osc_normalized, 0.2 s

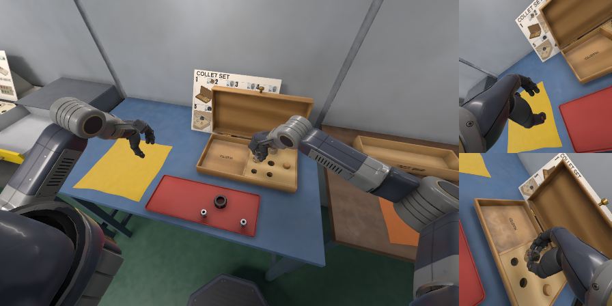R 564 19 129, 0 0 -100, 81 58 0, 25, tips 15 26 124, 24 66 125, 6 67 125, -10 43 56, -22 42 51. L 430 390 214, 0 0 -100, -99 -15 0, 47, tips 15 -16 124, 24 -78 126, 7 -78 125, -10 -40 66, -21 -39 59. Base. Head 14 49. Camera 110 20 645, 64 16 -75, 24 -97 0

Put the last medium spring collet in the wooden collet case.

[0.165, -0.217, -0.038, 0.000, -0.004, -0.160, 0.78, 0.000, 0.000, 0.000, 0.000, 0.000, 0.000, 0.000, 0.000, 0.000, 0.000, 0.000, 0.000, 0.000, 0.000, 0.000, 0.000, 0.000, 0.000, 0.000, 0.000, 0.000, 0.01, 0.000, 0.000, 0.000, 0.000, 0.000, 0.000, 0.000, 0.000, 0.000, 0.000, 0.000, 0.000, 0.000, 0.000, 0.000, 0.000, 0.000, 0.000, 0.000, 0.000]
